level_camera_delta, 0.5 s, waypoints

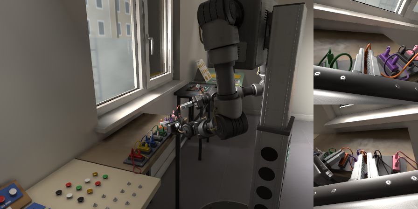R 148 378 1267, -94 34 6, 6 0 100, 8. L 28 443 1163, -65 12 75, 76 0 65, 8. Base. Camera 1235, -1 27 96, 100 2 0

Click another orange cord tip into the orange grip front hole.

R499500500500500499492 L500512500498500498492 B500500499
